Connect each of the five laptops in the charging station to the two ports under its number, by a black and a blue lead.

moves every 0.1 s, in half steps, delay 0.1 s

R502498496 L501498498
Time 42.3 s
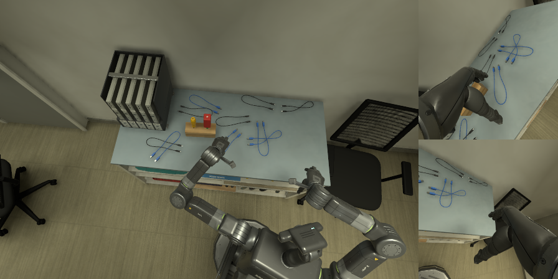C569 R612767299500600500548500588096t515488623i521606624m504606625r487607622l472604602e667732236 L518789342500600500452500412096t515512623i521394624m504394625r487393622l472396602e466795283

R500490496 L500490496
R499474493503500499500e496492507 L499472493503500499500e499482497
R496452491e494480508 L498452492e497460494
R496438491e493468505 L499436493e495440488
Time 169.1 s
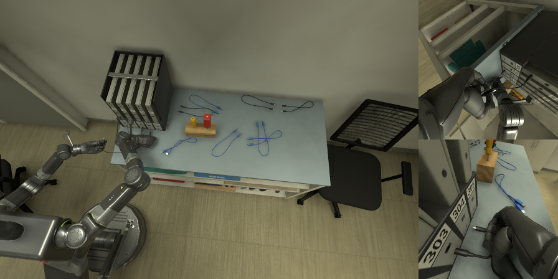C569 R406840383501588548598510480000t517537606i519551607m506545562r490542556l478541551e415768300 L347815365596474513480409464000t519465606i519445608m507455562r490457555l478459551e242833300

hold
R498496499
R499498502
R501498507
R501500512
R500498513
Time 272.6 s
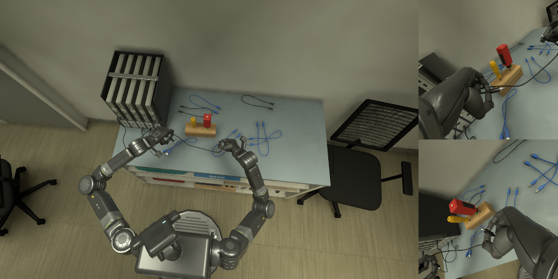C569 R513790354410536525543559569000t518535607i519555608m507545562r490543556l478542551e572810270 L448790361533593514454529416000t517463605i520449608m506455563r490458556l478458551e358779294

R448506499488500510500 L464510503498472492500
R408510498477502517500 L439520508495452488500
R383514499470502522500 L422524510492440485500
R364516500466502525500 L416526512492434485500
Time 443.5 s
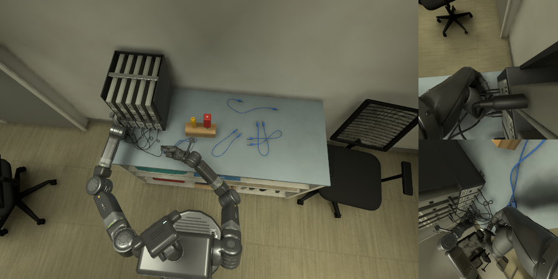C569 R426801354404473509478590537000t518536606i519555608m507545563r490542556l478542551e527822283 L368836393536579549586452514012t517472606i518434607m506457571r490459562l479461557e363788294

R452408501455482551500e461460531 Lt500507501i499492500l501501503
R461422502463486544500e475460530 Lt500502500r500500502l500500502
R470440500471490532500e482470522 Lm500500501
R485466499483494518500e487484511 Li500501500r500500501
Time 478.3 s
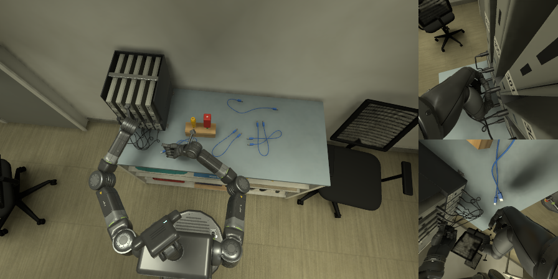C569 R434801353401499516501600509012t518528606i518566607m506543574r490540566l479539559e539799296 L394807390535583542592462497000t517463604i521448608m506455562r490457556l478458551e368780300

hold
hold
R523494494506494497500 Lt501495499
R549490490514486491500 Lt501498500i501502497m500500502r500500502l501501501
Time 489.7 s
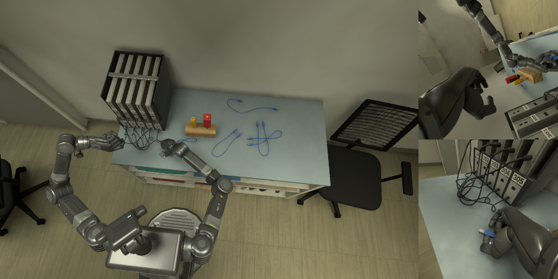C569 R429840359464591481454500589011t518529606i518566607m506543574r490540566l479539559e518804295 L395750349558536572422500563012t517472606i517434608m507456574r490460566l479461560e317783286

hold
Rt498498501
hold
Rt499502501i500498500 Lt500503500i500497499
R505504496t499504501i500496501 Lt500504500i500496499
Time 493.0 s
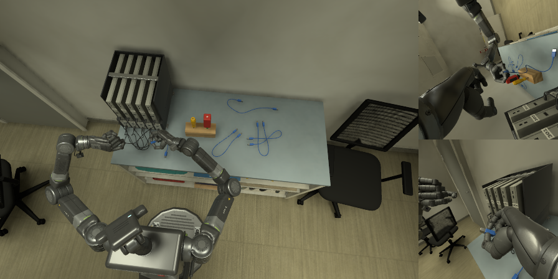C569 R425765347412541476464474590001t518535606i518557608m506545563r490543556l478542551e526797294 L395750349559536572422500563018t517476606i517430608m507456574r490460566l479461560e317783286

R509378491496500546500e485498508
R514380496496500546500e482494508
R515380497496498546500
R517386498496498541500
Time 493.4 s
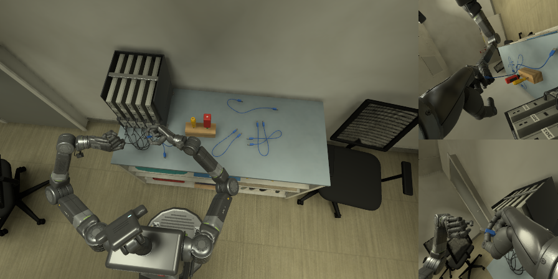C569 R426744347404516476472468590001t518535606i518557608m506545563r490543556l478542551e522797296 L395750349559536572422500563018t517476606i517430608m507456574r490460566l479461560e317782286

R513392498497500535500
R510398498498500526500
R505408498499500515500
R504416497
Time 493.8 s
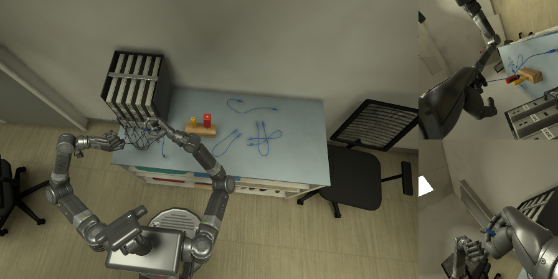C569 R428722347403495475478464591001t518535606i518557608m506545563r490543556l478542551e518792299 L395751349559536572422500563018t517476606i517430608m507456574r490460566l479461560e317782286

R502420496
R502418496t501505498
R504418497
R504420497
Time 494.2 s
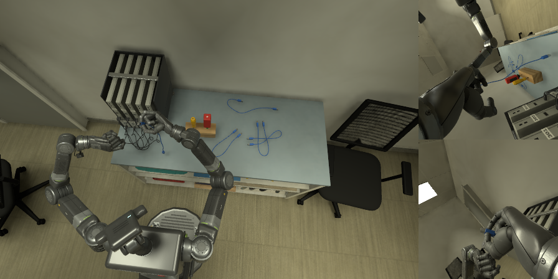C569 R428708347403494475478464591001t518535606i518557608m506545563r490543556l478542551e516780303 L395750349559536572422500563018t517476606i517430608m507456574r490460566l479461560e317782286

R502420496
R502420496
R502420496
R502418496e488432501
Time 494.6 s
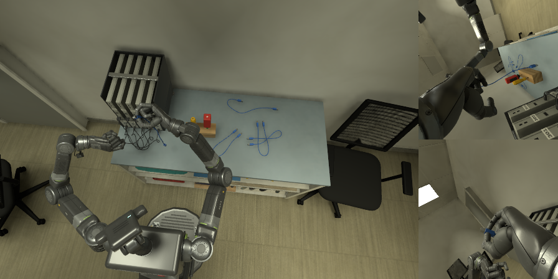C569 R428692347403495475478464591001t519535606i518557608m506545563r490543556l478542551e513768304 L395750349559536572422500563018t517476606i517430608m507456574r490460566l479461560e317782286

R502420496
R504420497
R504420497
R502418496
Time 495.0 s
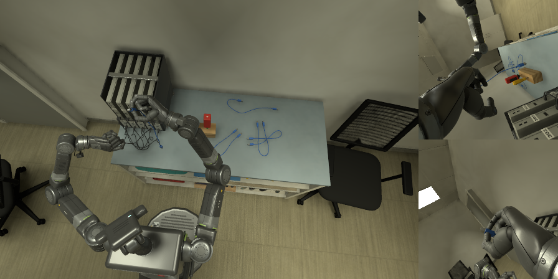C569 R428679347403495475478464591001t519535606i518557608m506545563r490543556l478542551e509755304 L395750349558536572422500563018t517476606i517430608m507456574r490460566l479461560e317782286

R502420496499502502500 L505498496
R502428496 L523498492
R504438497 L547500489
R505460496 L580502482
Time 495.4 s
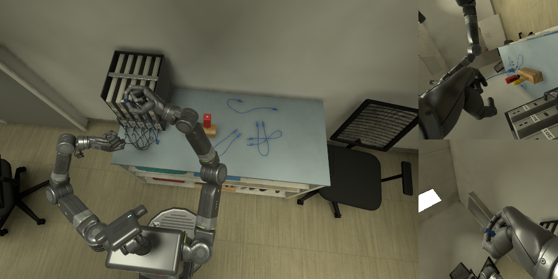C569 R428663347403494475479465591001t519535606i518557608m506545563r490543556l478542551e504742302 L399751348558537572422500563018t517476606i517430608m507456574r490460566l479461560e318783287

L605504477
L619504473e538496543
L617504472
L595502476
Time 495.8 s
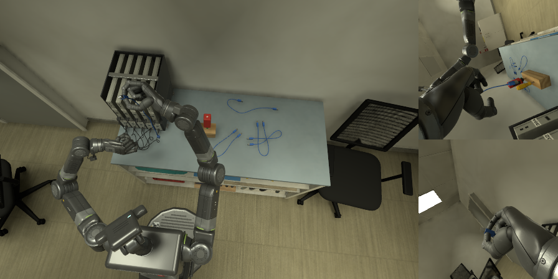C569 R429661347403494475479465591001t519535606i518557608m506545563r490543556l478542551e503740301 L419752344558537573422500563018t517476606i517430608m507456574r490460566l479461560e325782295

L567502481
L533500488
L515498492
hold
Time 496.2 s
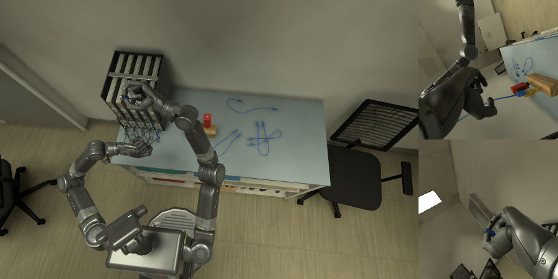C569 R428661347403494475479465591001t519535606i518557608m506545563r490543556l478542551e503740301 L428753342558537573422500563018t517476606i517430608m507456574r490460566l479461560e329782299

Rt502505498i501496498
L501498498
hold
hold
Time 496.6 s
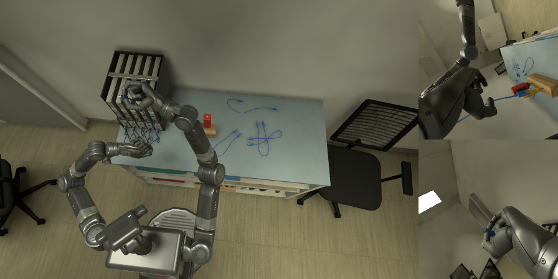C569 R428661347403494475479465591001t520535606i519557608m506545563r490543556l478542551e503740301 L428752341558536572422500563018t517476606i517430608m507456574r490460566l479461560e329782299

hold
R505498496
hold
hold
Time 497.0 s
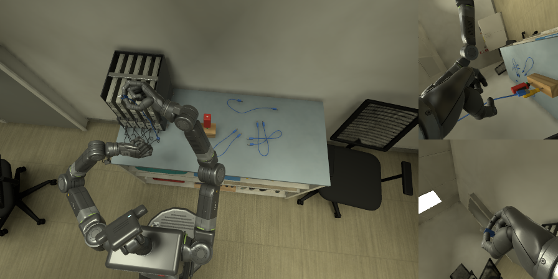C569 R429661347403494475479465591001t520535606i519557608m506545563r490543556l478542551e503741301 L428752341558536572422500563018t517476606i517430608m507456574r490460566l479461560e329782299

hold
hold
hold
hold
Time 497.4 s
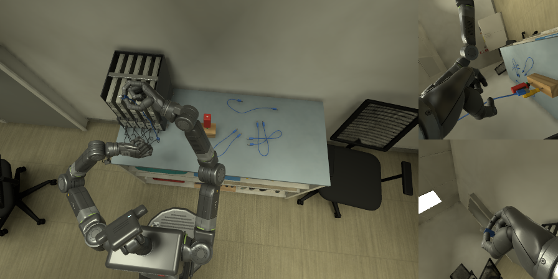C569 R429661347403494475479465591001t520535606i519557608m506545563r490543556l478542551e503741301 L428752341558536572422500563018t517476606i517430608m507456574r490460566l479461560e329782299

hold
hold
L503502499500498500500
L510518507501490503500
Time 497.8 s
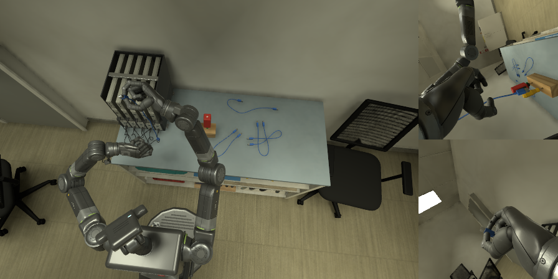C569 R429661347403494475479465591001t520535606i519557608m506545563r490543556l478542551e503741301 L428753342558536573422500563018t517476606i517430608m507456574r490460566l479461560e329782299

L516538520503478504500
L524560531503466504500
L527570535504458505500
L526566532504460505500
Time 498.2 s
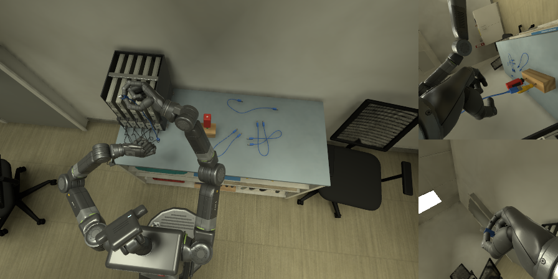C569 R429661347403494475479465591001t520535606i519557608m506545563r490543556l478542551e503741301 L430761347545537581413498550018t517476606i517430608m507456574r490460566l479461560e330784298

L521552525505468503500
L513530514502482501500
hold
hold
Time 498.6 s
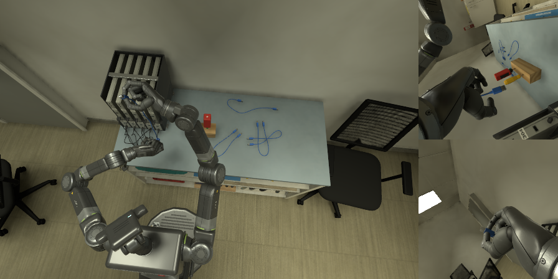C569 R429661347403494475479465591001t520535606i519557608m506545563r490543556l478542551e503741301 L433770352529536589406495533018t517476606i517430608m507456574r490460566l479461560e332786300

hold
hold
L508498511
L514498521501500498500
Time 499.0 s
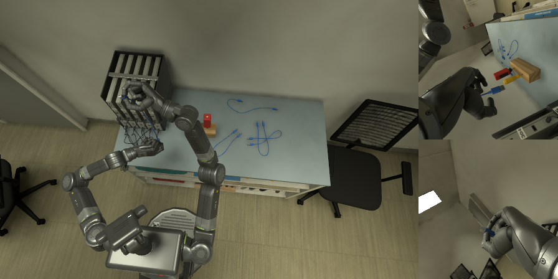C569 R429661346403494475479464591001t520535606i519557608m506545563r490543556l478542551e503741301 L433770353529536589406495533018t517476606i517430608m507456574r490460566l479461560e332786300

L516498525
L514498521502500496500
L509498514
hold
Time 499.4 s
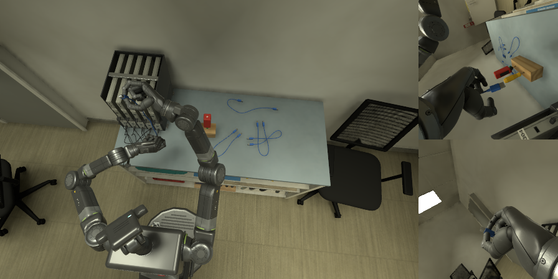C569 R429661347403494475479465591001t520535606i519557608m506545563r490543556l478542551e503741301 L435770357530535589406497533018t517476606i517430608m507456574r490460566l479461560e335787302

L503498499
hold
hold
hold
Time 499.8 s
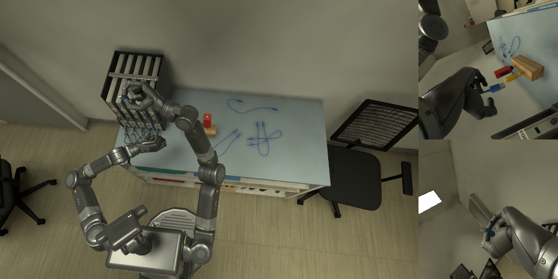C569 R429661347403494475479465591001t520535606i519557608m506545563r490543556l478542551e503741301 L435770357530535589406497533018t517476606i517430608m507456574r490460566l479461560e335787302

hold
hold
hold
Lt500495500i500505500
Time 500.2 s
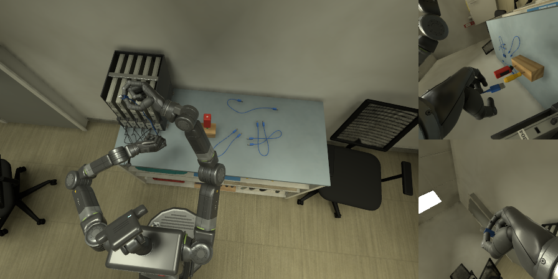C569 R429661347403494475479465591001t520535606i519557608m506545563r490543556l478542551e503741301 L435770357530535589406497533018t517476606i517430608m507456574r490460566l479461560e335787302

hold
Li500505500
Li501505500
Lt500499500i501505500
